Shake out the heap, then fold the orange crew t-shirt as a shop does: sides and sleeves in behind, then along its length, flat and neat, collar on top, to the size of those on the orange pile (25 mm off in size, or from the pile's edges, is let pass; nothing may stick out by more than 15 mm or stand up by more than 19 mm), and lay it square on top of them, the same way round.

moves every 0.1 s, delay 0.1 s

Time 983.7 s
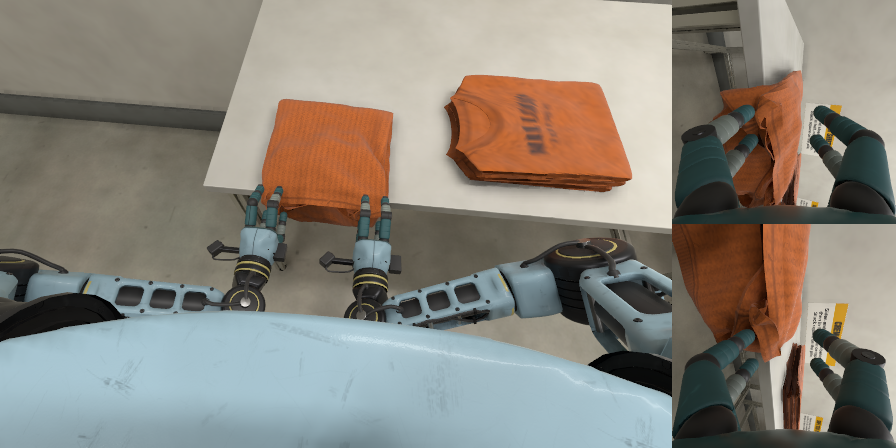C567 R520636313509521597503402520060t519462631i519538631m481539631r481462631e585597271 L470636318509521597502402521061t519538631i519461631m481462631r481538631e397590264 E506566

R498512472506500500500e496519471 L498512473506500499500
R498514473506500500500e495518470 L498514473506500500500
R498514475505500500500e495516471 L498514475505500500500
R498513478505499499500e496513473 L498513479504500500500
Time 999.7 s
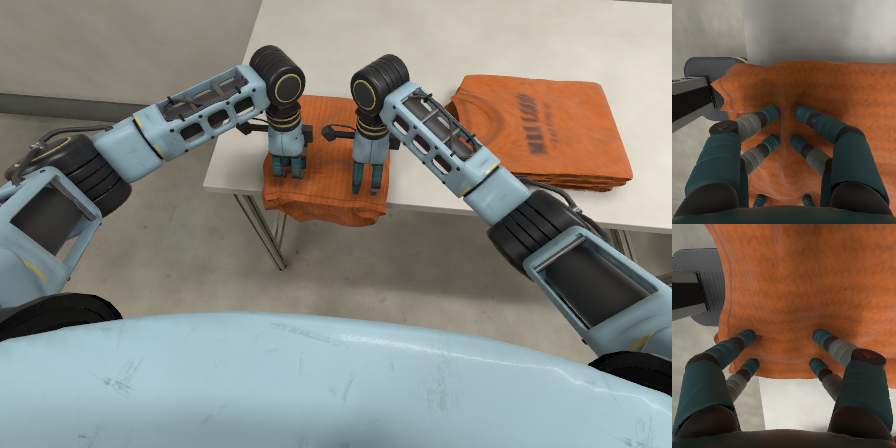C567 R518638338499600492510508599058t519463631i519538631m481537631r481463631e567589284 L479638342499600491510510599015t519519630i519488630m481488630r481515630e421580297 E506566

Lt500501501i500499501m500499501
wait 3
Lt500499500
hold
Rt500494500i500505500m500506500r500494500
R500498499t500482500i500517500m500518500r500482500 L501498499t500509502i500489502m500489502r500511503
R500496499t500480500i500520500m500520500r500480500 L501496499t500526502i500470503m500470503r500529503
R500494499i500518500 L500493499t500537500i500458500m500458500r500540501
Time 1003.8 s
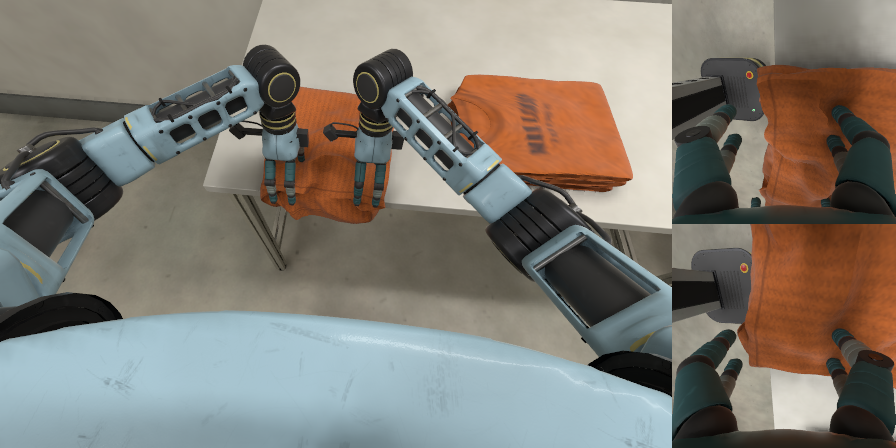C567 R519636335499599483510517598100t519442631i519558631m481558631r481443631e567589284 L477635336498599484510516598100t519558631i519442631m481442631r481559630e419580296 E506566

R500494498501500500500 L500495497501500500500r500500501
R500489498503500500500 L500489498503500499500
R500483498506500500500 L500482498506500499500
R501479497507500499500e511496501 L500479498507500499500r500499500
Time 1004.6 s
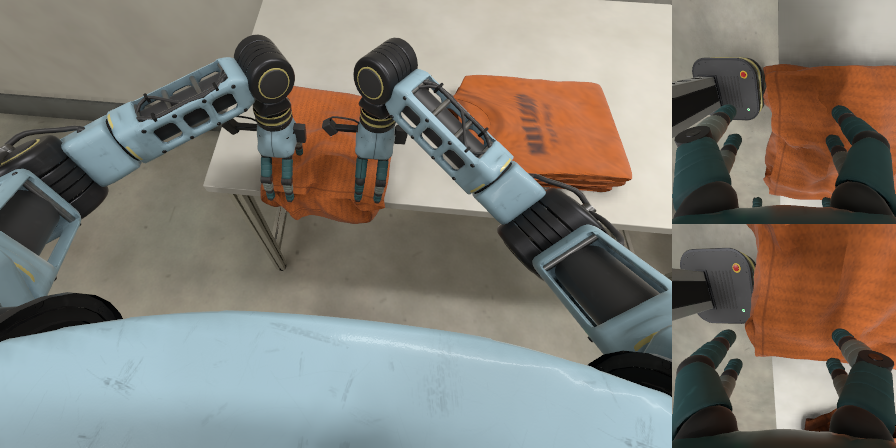C567 R519629334500600491510509599100t519442631i519558631m481558631r481443631e570589284 L477629335499600491510509599100t519558631i519442631m481442631r481558631e415578295 E506566

hold
hold
R501497497503500500500 L500497497503500500500
R501495493507500500500e511501497 L500495494507500499500
R501492488512499499500e520501495 L500493490512500499500
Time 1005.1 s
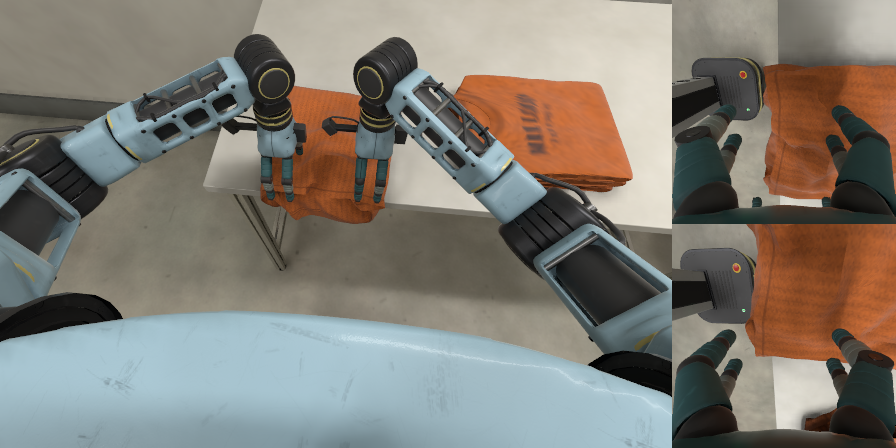C567 R519629334500600492510508599100t519442631i519558631m481558631r481443631e571588284 L477628335499600492510508599100t519558631i519442631m481442631r481558631e415578295 E506566

R500491483516499499500e524503492 L500491487516500498500
R500490481518500498500 L500491485518500498500
R500492480519500498500 L499491484519500498500
R500493480519500498500 L499494483519500498500
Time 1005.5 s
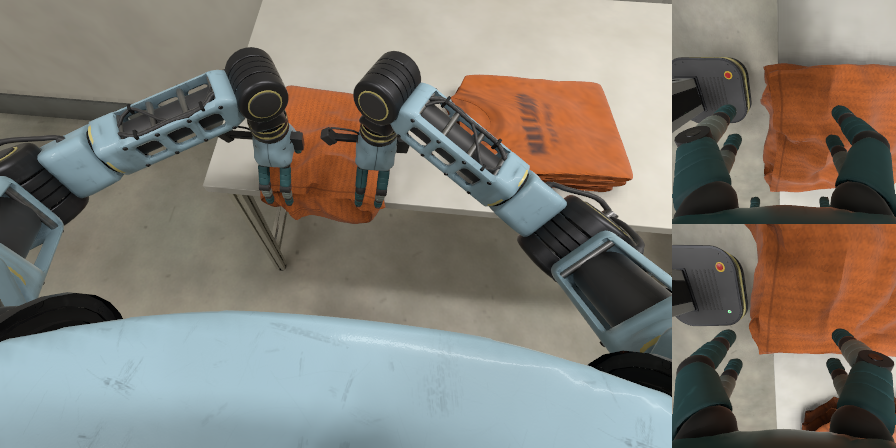C567 R519626330501600508509492599100t519442631i519558631m481558631r481443631e578590281 L477626332501600508510491599100t519558631i519442631m481442631r481558631e409578292 E506566

R501496479520500498500 L499496482519500498500
R501497479520500498500 L500497482520500498500
R501499478520500498500 L499499481520500498500
R500501476519500498500 L499501479520500498500
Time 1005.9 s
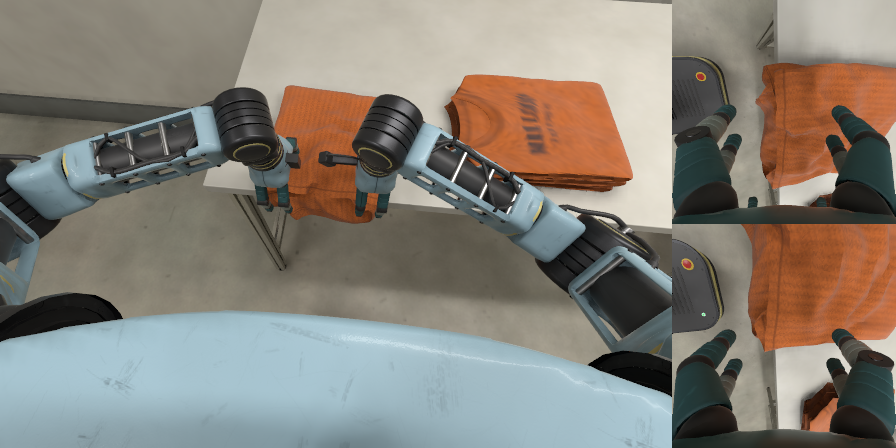C567 R519624325503595531509469595100t519442631i519558631m481558631r481443631e584592276 L476624327503595531509469595100t519558631i519442631m481442631r481558631e403578287 E506566

R499504474519500498500 L498504477519500498500
R499507472519500498500 L498506475520500498500
R499509471520500498500 L497509473520500498500
R499511471520500498500e508511478 L496511472520500498500
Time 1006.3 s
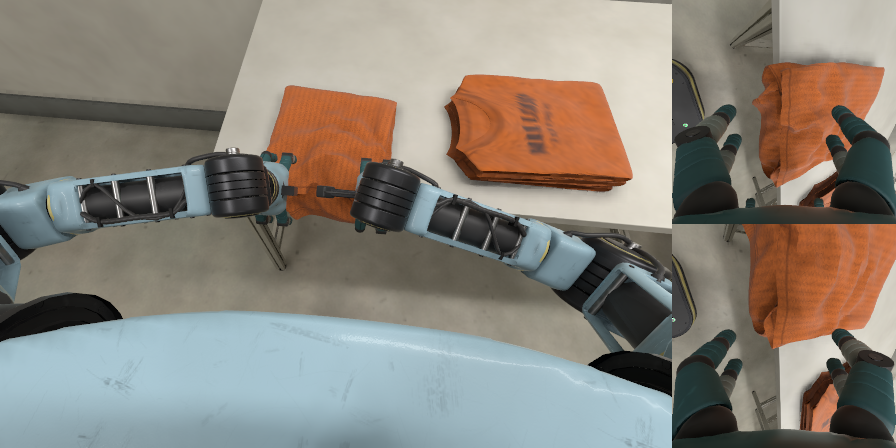C567 R519625317505586551508448585100t519442631i519558631m481558631r481442631e588595271 L476625321505586552508448585100t519558631i519442631m481442631r481558631e398579280 E506566

R499512471520500498500 L496512473520500498500
R499514472520499498500 L496513474520500498500
R498515474520500498500 L496514476520500498500
R499516478520500498500 L495515480520500498500
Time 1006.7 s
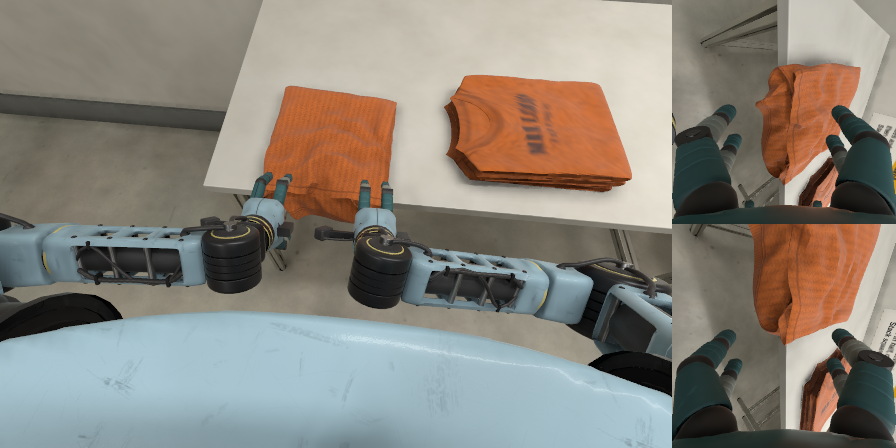C567 R519629309507571570506430571100t519442631i519558631m481558631r481442631e591599264 L474629313506572570507430571100t519558631i519442631m481442631r481558631e395583273 E506566

R499516482520500498500 L495516483520500498500
R499517487520499498500 L495517488520500498500
R499517492520499498500 L496517491521501498500
R499518495520500498500e491506496 L496518495521501498500
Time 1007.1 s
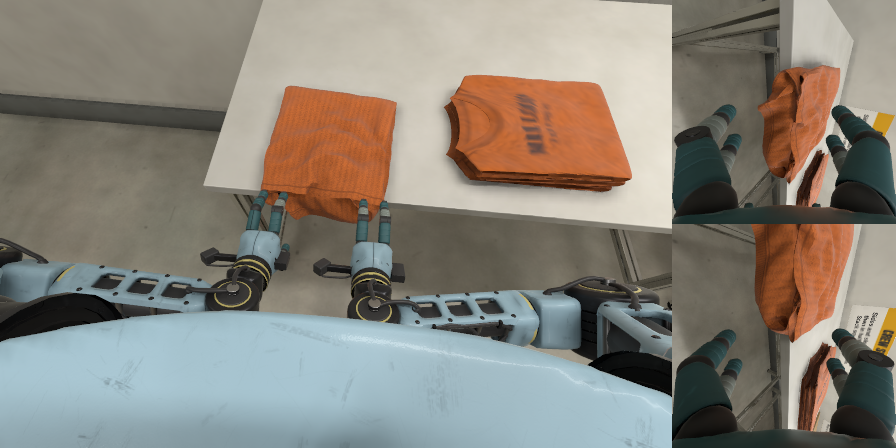C567 R518634303508553584505415553100t519442631i519558631m481558631r481442631e590601260 L473634307508554584505416554100t519558631i519442631m481442631r481558631e395586267 E506566

R499519497520500498500 L497518497520501498500
R499520498520500498500 L497520498520500498500
R499522498520499498500 L497521498520500498500
R499523498519499498500 L497523498520500498500
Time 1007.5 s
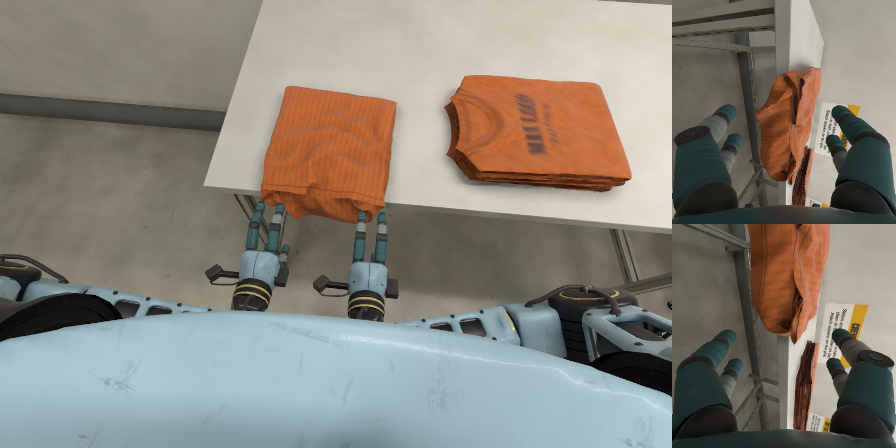C567 R518640302509532594502405532100t519442631i519558631m481558631r481442631e587604258 L471640307509533594503405532100t519558631i519442631m481442631r481558631e397591264 E506566

R499523498519499498500 L497523499519500498500
R500520499516500499500 L497521499516500499500
R500516499513500499500 L498517499513500499500
R500510499 L499510499
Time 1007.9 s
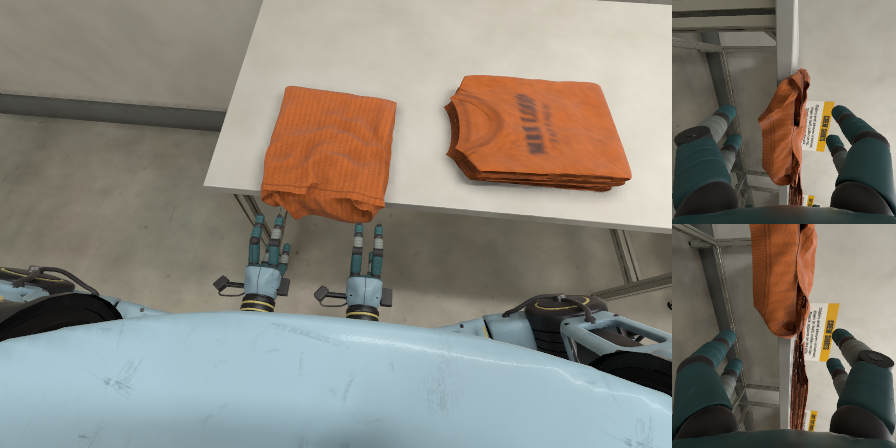C567 R518647302509510599500401510100t519442631i519558631m481558631r481442631e580607256 L470647307509511599501401511100t519558631i519442631m481442631r481558631e404597262 E506566

hold
hold
L500500499500500500500
hold
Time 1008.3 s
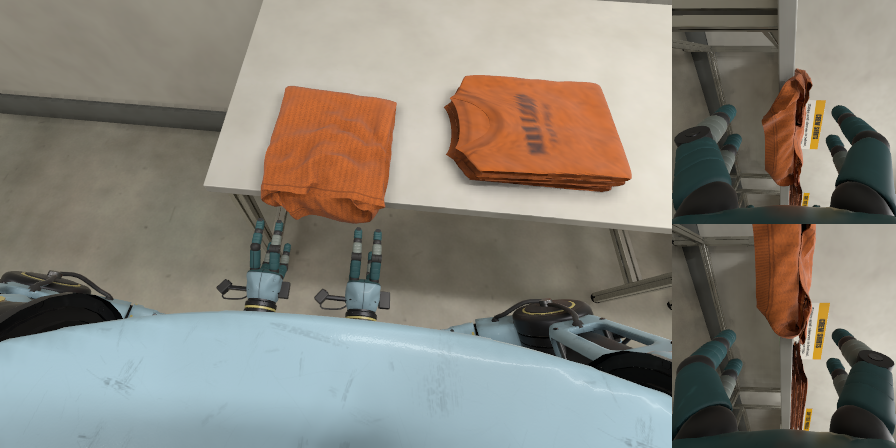C567 R518649302509504599500400504100t519442631i519558631m481558631r481442631e577608255 L470649307509504599500400504100t519558631i519442631m481442631r481558631e406599261 E506566

hold
R501499504501500500500 L500498504
R502498510 L501497510
R503497518 L501496518501500500500
R503496524501500500500 L502496524
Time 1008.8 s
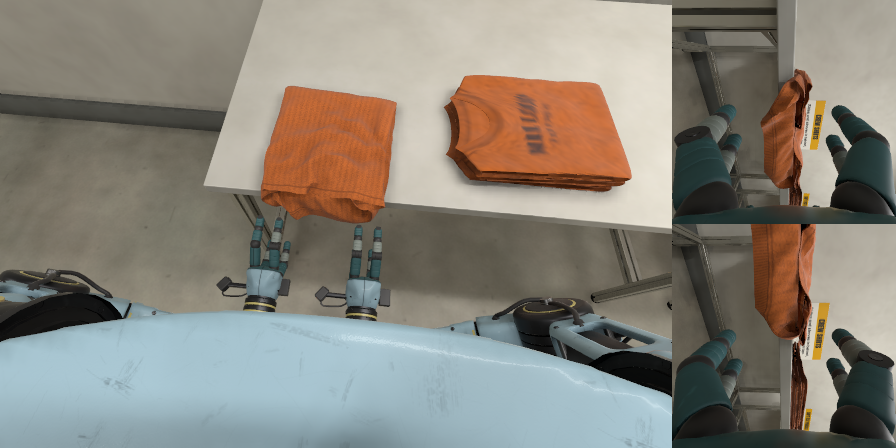C567 R518649304509503599500400503100t519442631i519558631m481558631r481442631e578608255 L470649309509504599500400504100t519558631i519442631m481442631r481558631e406599262 E506566

R504496528 L502496528502500500500e502497514
R504497530502500500500 L502496530
R504498530 L503497530
R503498529 L503498529
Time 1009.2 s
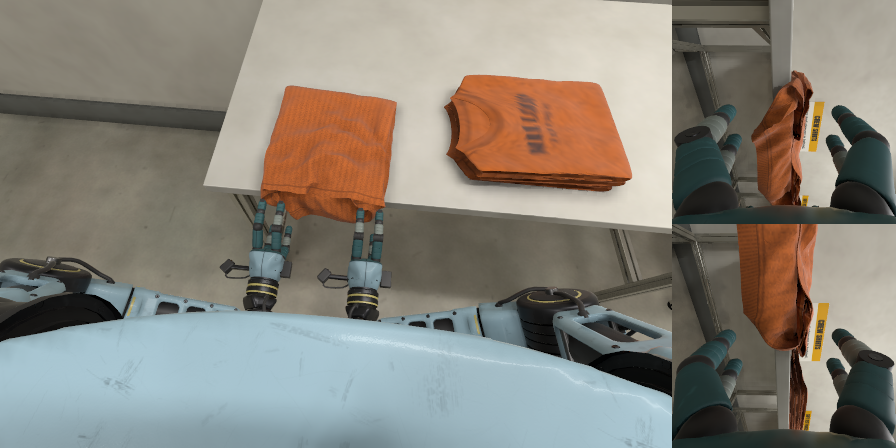C567 R519648313510502600500400502100t519442631i519558631m481558631r481442631e578606258 L470648318510502600500400502100t519558631i519442631m481442631r481558631e407598265 E506566

R503498524 L503498525
R502498519 L502499519
R502499511 L502499512
L501499505
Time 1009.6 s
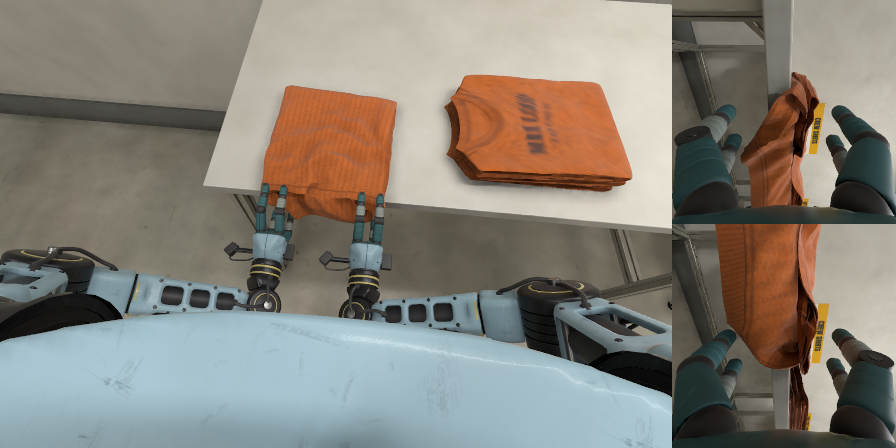C567 R520647322510501600500400501100t519442631i519558631m481558631r481442631e578605261 L471647326509502600500400502100t519558631i519442631m481442631r481558631e408597268 E506566

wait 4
L500500499
hold
hold
R500499500500499501500t500505500i500495500m500495500r500505500 Lt500496500i500504500m500504500r500495500
R499498500 L500499499
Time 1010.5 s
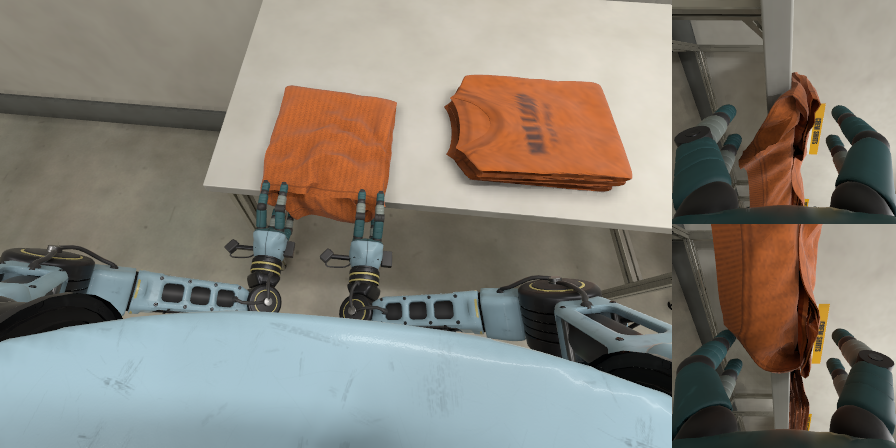C567 R520647322510501600500400501100t519442631i519558631m481558631r481442631e578605261 L471647327509502600500400502100t519558631i519442631m481442631r481558631e408597269 E506566

Rt500505500i500495500m500495500r500505500 L500498499t500496500i500504500m500504500r500495500
R500498499t500505500i500495500m500495500r500505500 Lt500496500i500504500m500504500r500495500
R500497499t500505500i500495500m500495500r500505500 L500497499t500496500i500504500m500504500r500495500
Rt500505500i500495500m500495500r500505500 Lt500496500i500504500m500504500r500495500
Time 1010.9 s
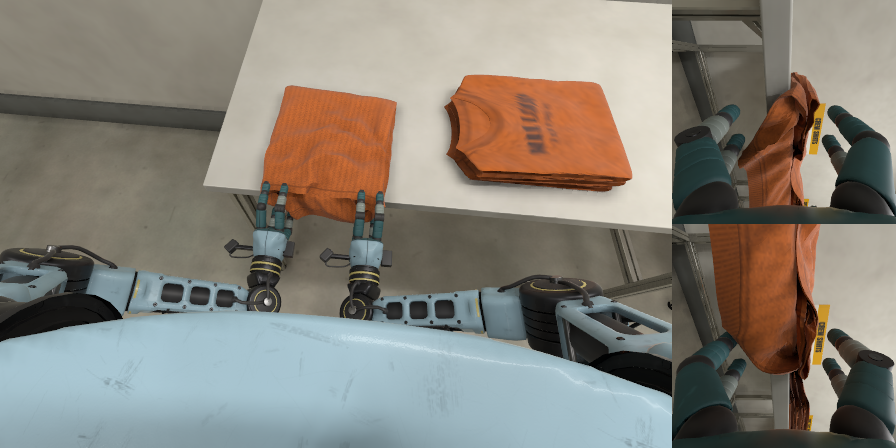C567 R519647322509502600501400502088t519448631i519553631m481553631r481448631e579605261 L471647327509502600500400502090t519553631i519446631m481446631r481552631e407597269 E506566

R500497500t500505500i500495500m500495500r500505500 L501497499t500496500i500504500m500504500r500495500
R501497499t500505500i500495500m500495500r500505500 L501497499t500496500i500504500m500504500r500495500
R501497499t500505500i500495500m500495500r500505500 Lt500496500i500504500m500504500r500495500
Rt500505500i500495500m500495500r500505500 L500497499t500496500i500504500m500504500r500495500
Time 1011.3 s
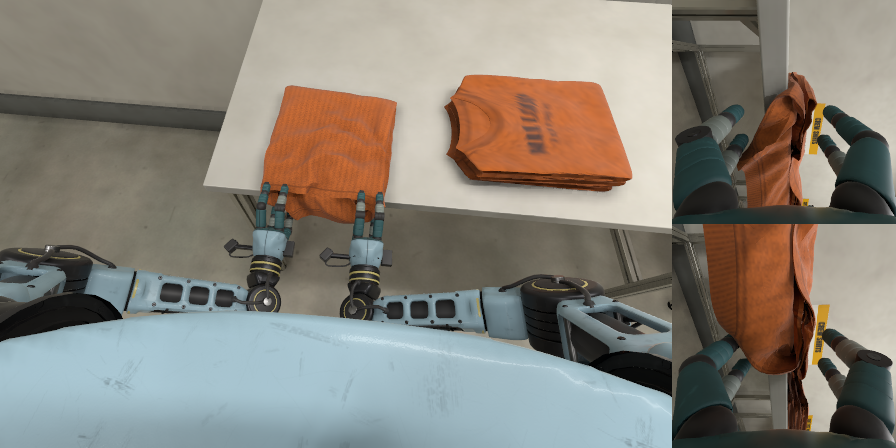C567 R519646323509502600501400502076t519454631i519547631m481547631r481453631e579605262 L471646327509502600500400502081t519548631i519451631m481451631r481547631e407597269 E506566

R500497499t500505500i500495500m500495500r500505500 Lt500496500i500504500m500504500r500495500
Rt500505500i500495500m500495500r500505500 L500497499t500496500i500505500m500504500r500495500
R500497500t500505500i500495500m500495500r500505500 Lt500496500m500504500r500495500
Rt500505500i500495500m500495500r500505500 L501497499t500496500i500505500m500504500r500495500
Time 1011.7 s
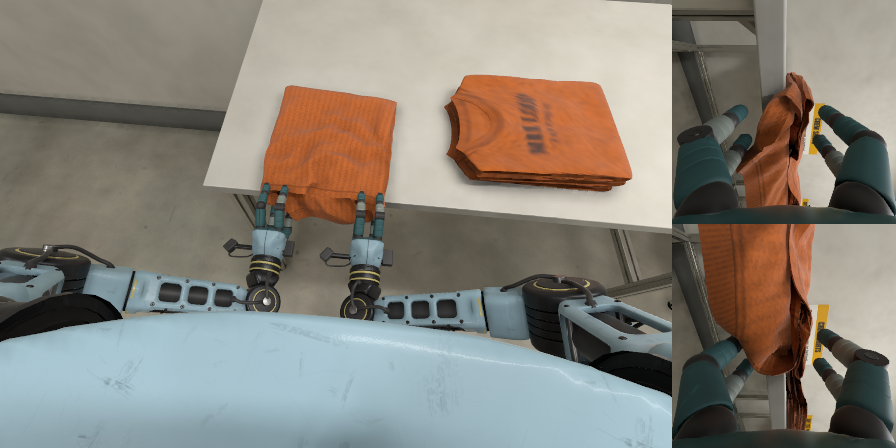C567 R520645322509502600501400502065t519460631i519542631m481541631r481459631e580604262 L471646327509502600500400502072t519543631i519455631m481455631r481541631e407597269 E506566

R500497500t500505500i500495500m500495500r500505500 L501497499t500496500i500505500m500504500r500495500
R500497499t500505500i500495500m500495500r500505500 L500497500t500496500i500505500m500504500r500495500
Rt500505500i500495500m500495500r500505500 L500497500t500495500i500505500m500504500r500495500
R501497499t500505500i500495500m500495500r500505500 L500497499t500495500i500505500m500505500r500495500
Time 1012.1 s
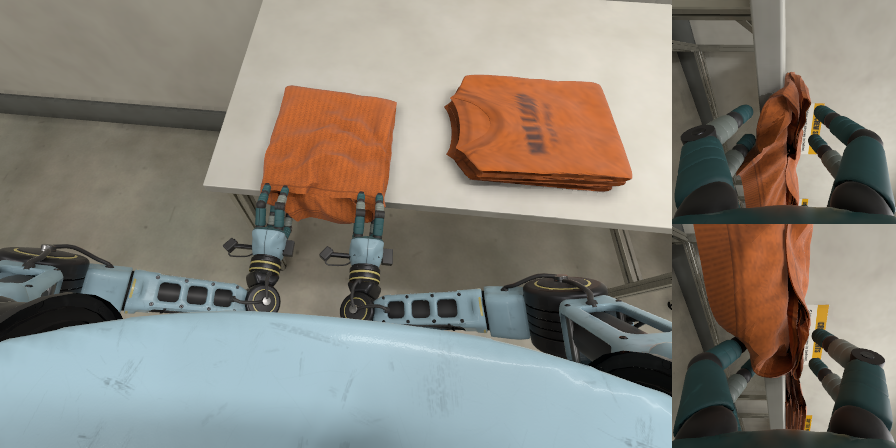C567 R519645323509502600501400502054t519466631i519536631m481536631r481464631e580604262 L471645327509502600500400502062t519538631i519461631m481459631r481536631e406596269 E506566

Rt500505500i500495500m500495500r500505500 L501497499t500495500i500505500m500505500r500495500
R501497499t500505500i500495500m500495500r500505500 L501497499t500495500i500505500m500505500r500495500
Rt500505500i500495500m500495500r500505500 Lt500495500i500505500m500505500r500495500
R500497499t500505500i500495500m500495500r500505500 L500497499t500494500i500505500m500505500r500495500
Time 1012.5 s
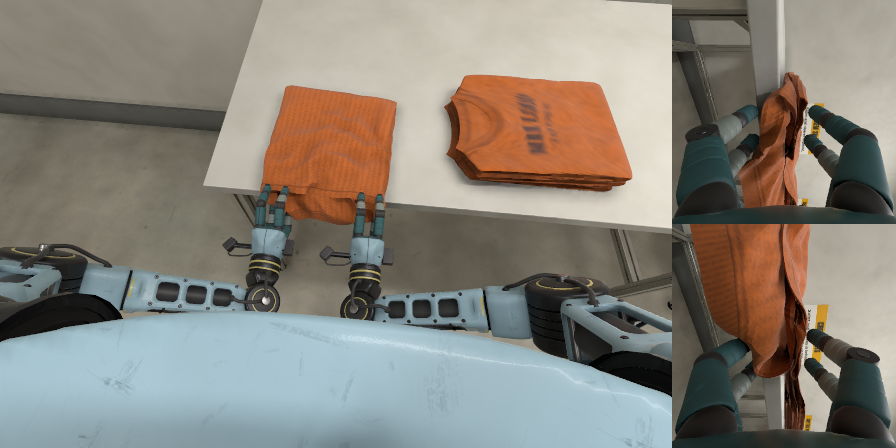C567 R520644323509502600501400502042t519472631i519531631m481531631r481470631e580604262 L471644327509502600500400502050t519532631i519466631m481464631r481531631e406596269 E506566

Rt500505500i500495500m500495500r500505500 Lt500494500i500505500m500505500r500495500
R500497499t500505500i500495500m500495500r500505500 L500497499t500494500i500505500m500505500r500495500
Rt500505500i500495500m500495500r500505500 Lt500494500i500505500m500505500r500495500
Rt500505500i500495500m500495500r500505500 Lt500494500i500506500m500506500r500495500
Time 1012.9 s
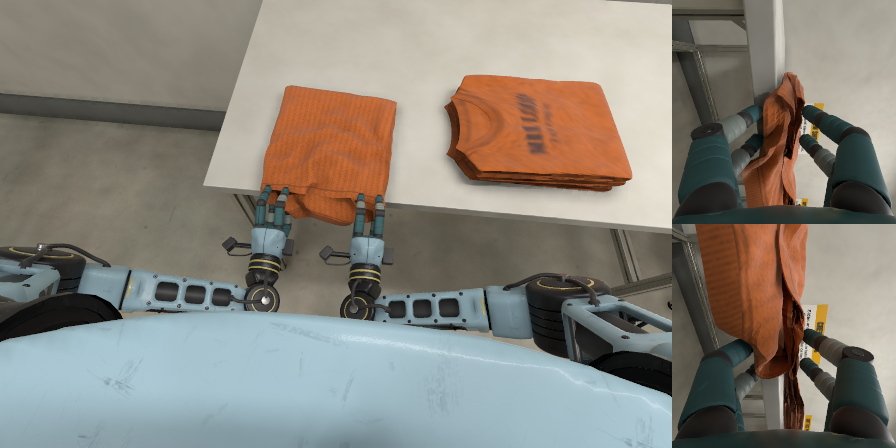C567 R519643322509502600501400502031t519478631i519525631m481525631r481475631e580604262 L471643327509502600500400502038t519525632i519471631m481469631r481525631e406596269 E506566

Rt500505500i500495500m500495500r500505500 Lt500494500i500506500m500506500r500495500
Rt500505500i500495500m500495500r500505500 Lt500494500i500506500m500506500r500495500
Rt500505500i500495500m500495500r500505500 Lt500494500i500506500m500506500r500495500
Rt500505500i500495500m500495500r500505500 Lt500494500i500506500m500506500r500495500
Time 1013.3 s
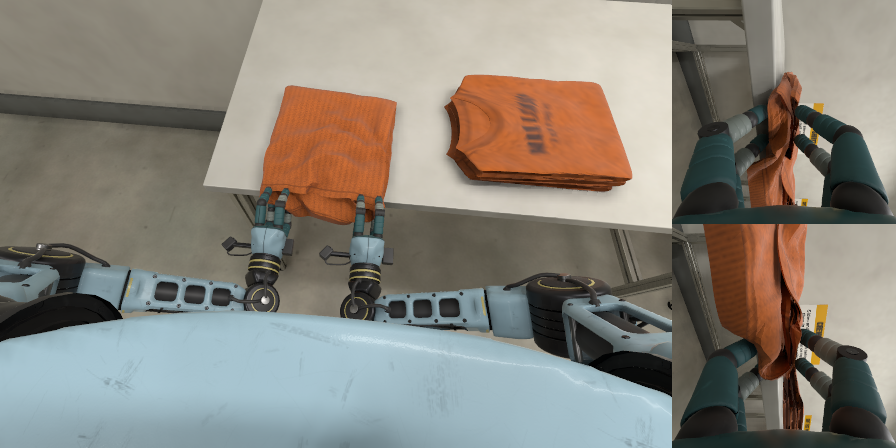C567 R519643322509502600501400502019t519484631i519520631m481520631r481481631e581604262 L471643327509502600500400502024t519518632i519478631m481476631r481519631e406596269 E506566

Rt500505500i500495500m500495500r500505500 Lt500494500i500506500m500506500r500495500
Rt500505500i500495500m500495500r500505500 Lt500494500i500506500m500506500r500495500
Rt500505500i500495500m500495500r500505500 Lt500494500i500506500m500506500r500495500
Rt500506500i500494500m500495500r500505500 Lt500494500i500506500m500506500r500495500
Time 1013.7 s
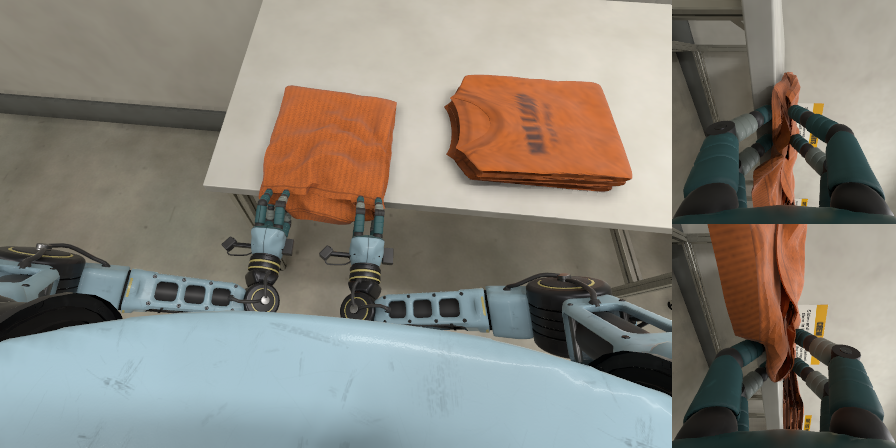C567 R519643322509502600501400502008t519490631i519515631m481514631r481486631e581604262 L471643327509502600500400502010t519511632i519484631m481482632r481514631e406596269 E506566

Rt500506500i500494500m500495500r500505500 Lt500494499i500506499m500506499r500495500
Rt500507499i500493499m500495500r500506500 Lt500493499i500506499m500506499r500495500
Rt500503499i500496499m500494500r500506500 Lt500493499i500507499m500506499r500495500
Ri500496498m500493499r500507499 Lt500498499i500502499m500505500r500495500
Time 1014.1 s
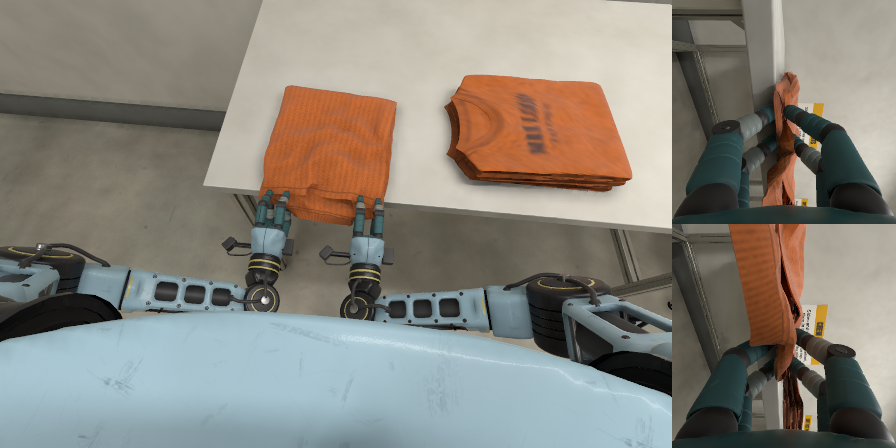C567 R519643322509502600501400502004t519493633i519514633m481510632r481490632e581604262 L471643327509502600500400502002t519506632i519488632m481488631r481509631e406596269 E506566

Rm500492499r500508499 Lm500506500r500494500
Rt500505498i500493498m500494498r500505498 Lm500507499r500493499
Rt500512494i500482492m500483491r500517491 Lm500508499r500493499
Rt500520490i500471485m500472483r500528483 Lt500493497i500509496m500511495r500490495
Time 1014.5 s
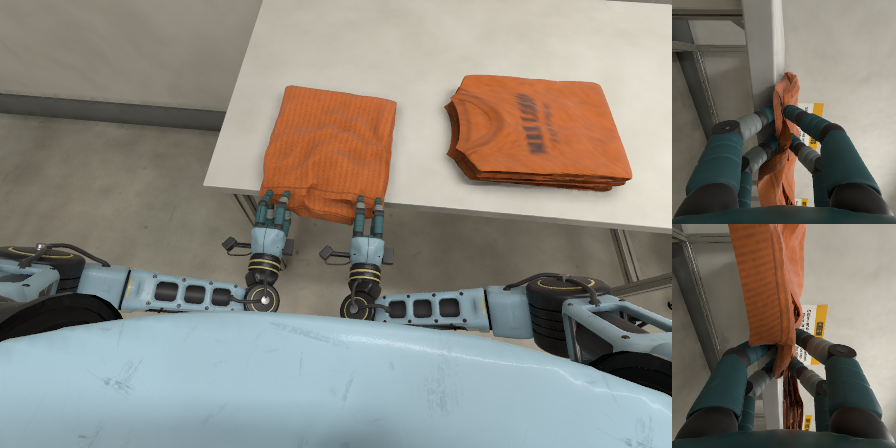C567 R519643322509502600501400502004t519493632i519514633m481509633r481491633e581604262 L471643327509502600500400502003t519506632i519487632m481489633r481507633e406596269 E506566

Rt500524485i500464478m500466476r500534476 Lt500485493i500521490m500522488r500479488
Rt500524486m500466477r500534477 Lt500478487i500531482m500533479r500469478
Lt500477486i500533480m500535477r500466476
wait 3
R501499498 L500499498
R501499497 L500499496
R501500494 L500500493
R500500493500501500500 L500500490
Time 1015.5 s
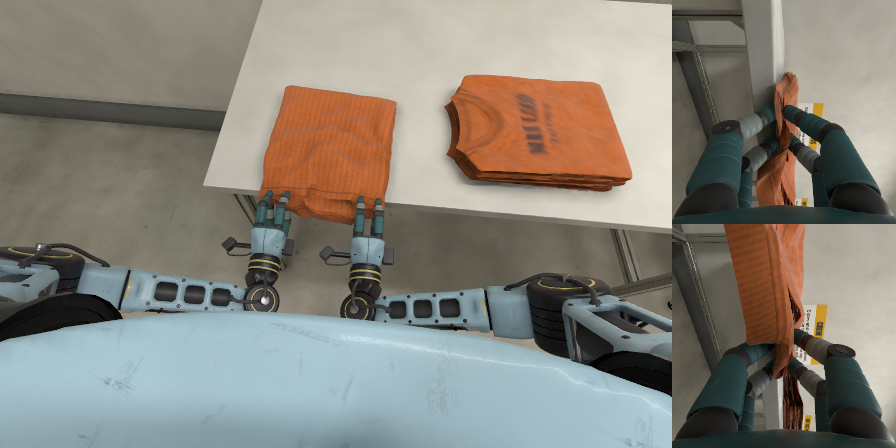C567 R520643322509502600501400502002t519494632i519512632m481509632r481492632e581604262 L471643327509502600500400502000t518505632i519489631m481490633r481506632e406596269 E506566

R500500492 L500499489
R500499491 L500499488
R500499491 L500499489
R501500491e500499500 L501500489
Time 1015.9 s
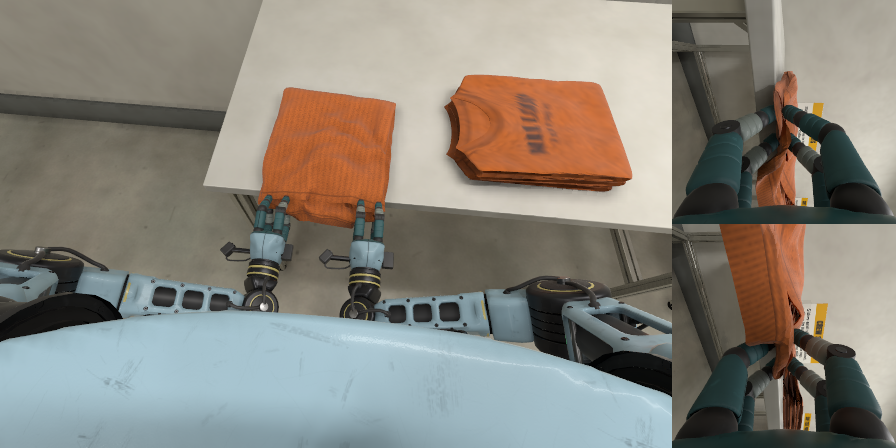C567 R520643320510502600500400502002t519494632i519512632m481509632r481492632e581604261 L471643324509502600500400502000t518505632i519489631m481490633r481506632e405596268 E506566

R501500492 L501499491
L501499492500500499500
R500500496
L500500497
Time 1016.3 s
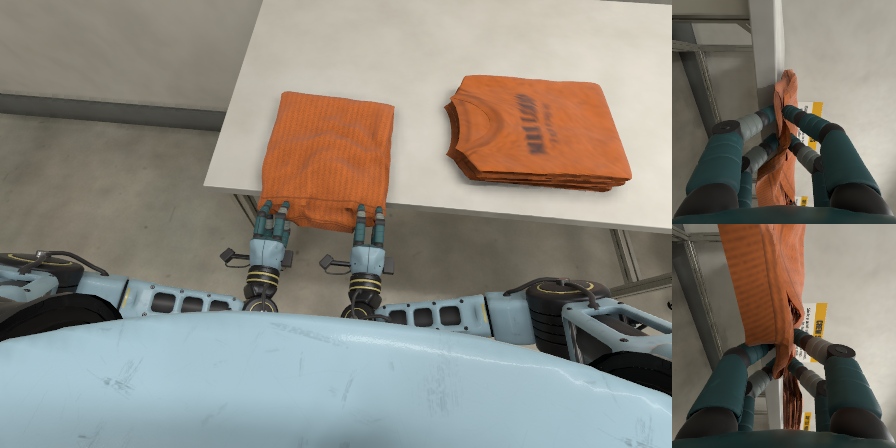C567 R520643318510502600500400502002t519494632i519512632m481509632r481492632e581605261 L471643321510502600500400502000t518505632i519489631m481490633r481506632e405596267 E506566

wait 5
L500499499
hold
hold
hold
hold
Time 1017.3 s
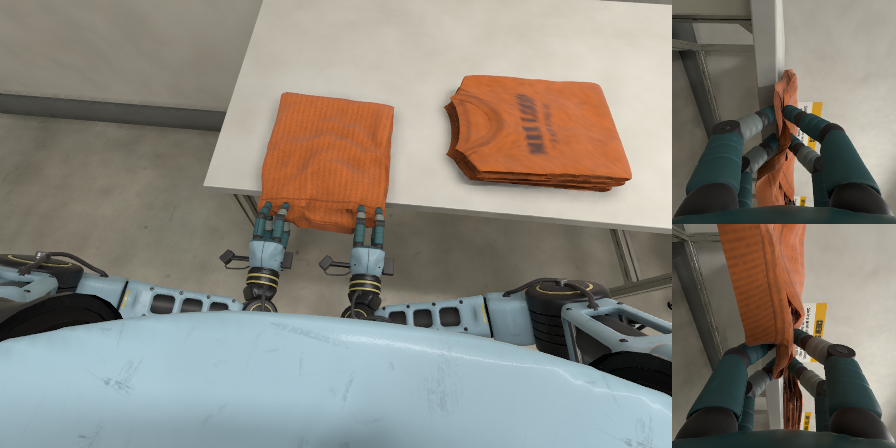C567 R520643317510502600500400502002t519494632i519512632m481509632r481492632e581605261 L471643320510502600499400502000t518505632i519489631m481490633r481506632e405596267 E506566

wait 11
R500497499500500499500t500522487i500467480m500468479r500532479 L500498499t500479487i500531481m500533478r500469478
R500496499t500510493i500479489m500481488r500519488 L500496499501500501500t500491493i500519490m500520488r500482488
R500494499t500491498i500500497m500503497r500496497 L500495499t500510499i500498498m500498497r500506497
R500494499t500481499i500513499m500516499r500482499 L500494499t500520500i500486500m500485499r500519499
R500494499t500480500i500516500m500519500r500480500 L500494499t500520500i500483500m500482499r500521499
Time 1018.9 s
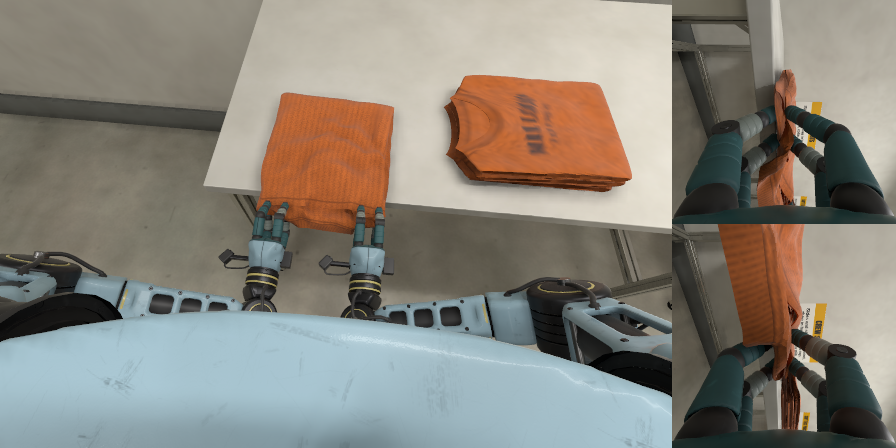C567 R520642317510502600500400502006t519489630i519512631m481510631r481490631e581604261 L471642320510501600500400501005t518510630i519489630m481489631r481509631e405596267 E506566

R500495499t500485500i500515500m500516500r500483500 L500494499t500514500i500485501r500517500
R500496499t500495500i500506500m500507500r500493500 Lt500505500i500494500m500494500r500507500
R500497499r500499500 L500497499t500500501
Ri500499500m500498500r500502500 Lt500499500
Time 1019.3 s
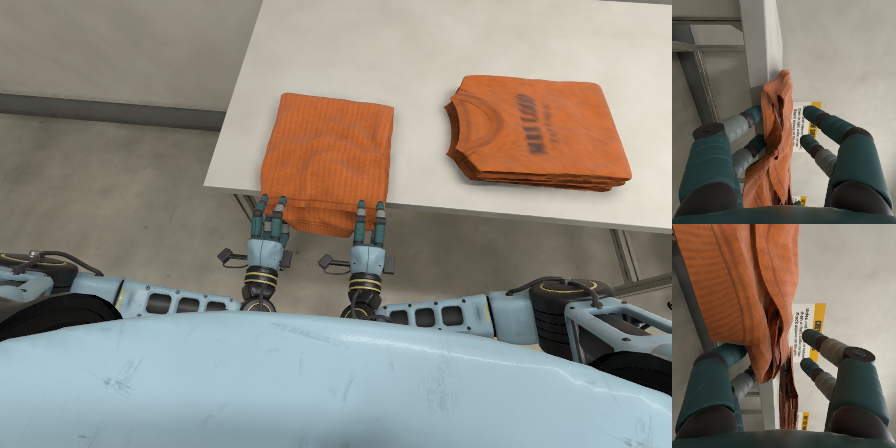C567 R519641317510502600500400502038t519472631i519527631m481527631r481473631e582604261 L471641320510501600500400501037t518527631i519474631m481473631r481527631e404595267 E506566

Rt500504499i500492498m500491498r500509498
Rt500509498i500486496m500485496r500515496
Rt500509498i500486496m500486496r500514496
Rt500505500i500493499m500493499r500507499
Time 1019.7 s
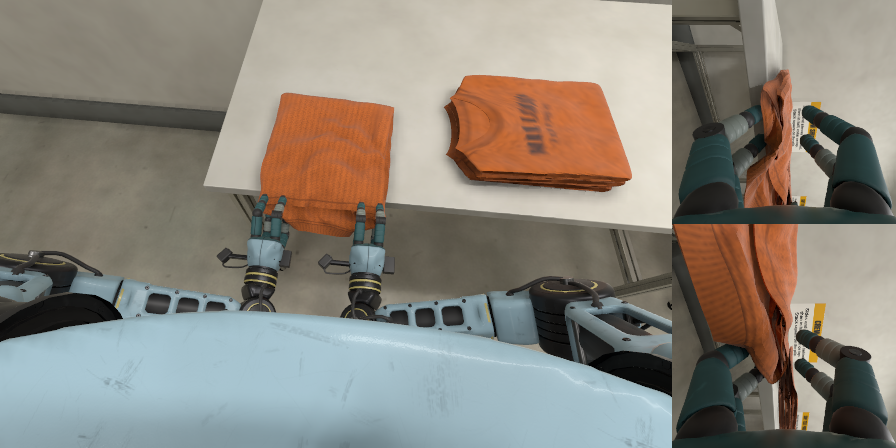C567 R519640317510502600500400502023t519479629i519518629m481517629r481483629e582604261 L471641320510501600500400501036t518526631i519474631m481474631r481527631e404595267 E506566

Rm500499501r500501501
Ri500502502r500498502
Ri500502502m500502502
Ri500502502r500498501
Rt500500501i500502501m500502501
Rr500498501
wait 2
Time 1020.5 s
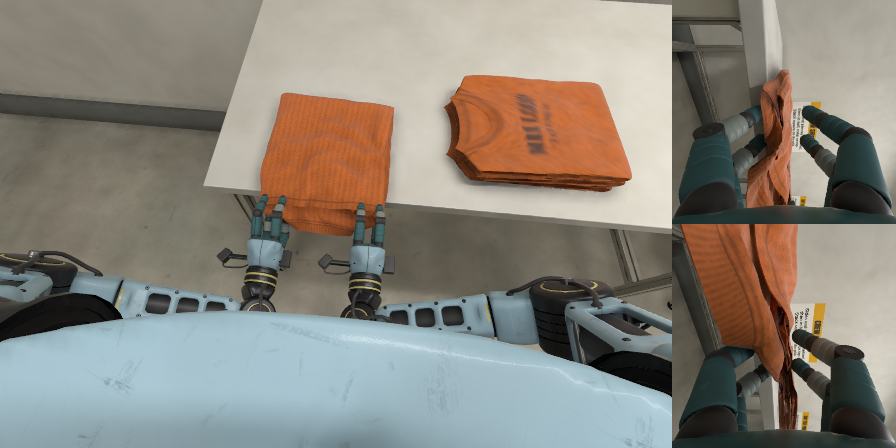C567 R519641317510502600500400502019t519481631i519516630m481516630r481484631e582604261 L471641320510501600500400501036t518526631i519474631m481474631r481527631e404595267 E506566

hold
R500498499 L501499499t500503500i500497500m500497500r500503500
R500497499500500501500t500498500i500503501m500503501r500497500 L501498499499500500500t500504500i500496500m500496500
R500496499t500491500i500510501m500511501r500490500 Lr500503500
R501496499t500485501i500517501m500517501r500484501 L500498500m500498500
R501496499t500486500i500516500m500516500r500484500 L500498500
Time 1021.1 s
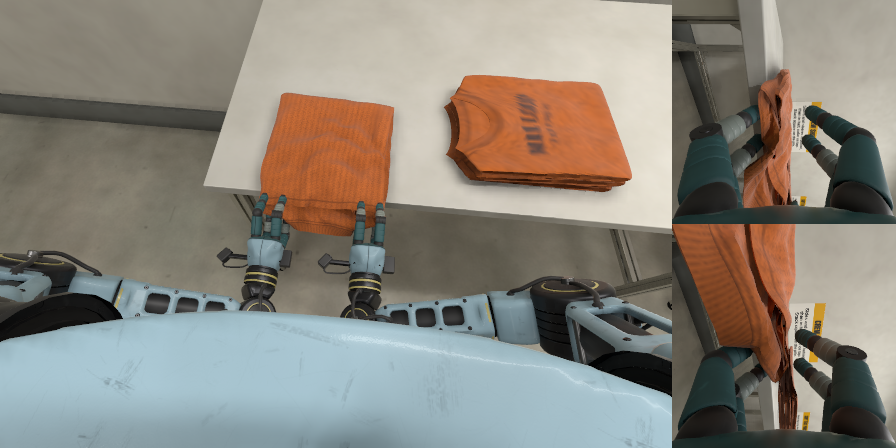C567 R519640317510502600500400502029t519476631i519522631m481521631r481478631e582604261 L471640320510502600500400502043t518530631i519471631m481470631r481529631e403595267 E506566

R501496500
R500497500
Rt500499500i500502500r500498500
R500499499
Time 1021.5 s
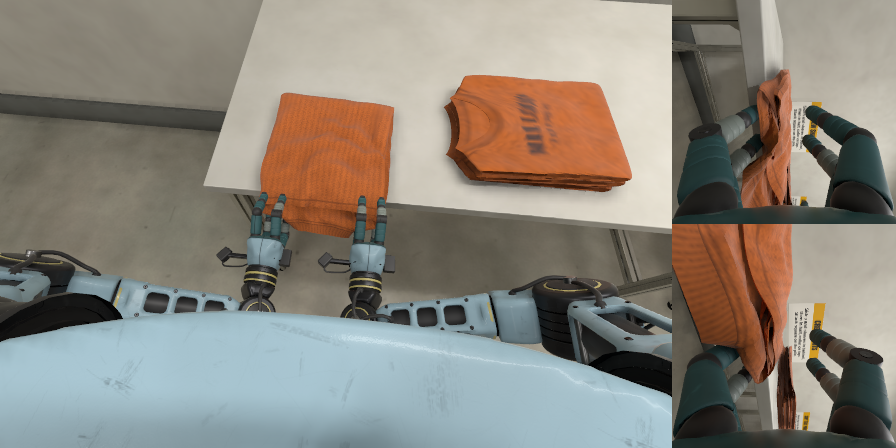C567 R519639317510502600500400502054t519465631i519535631m481534631r481465631e583604261 L471640320510502600500400502043t518530631i519470631m481470631r481530631e403595267 E506566

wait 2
R501499500 L501499500
R501499502 L501499502
R501499504 L501499505
R501500506 L501499508
R501500506 L501499509
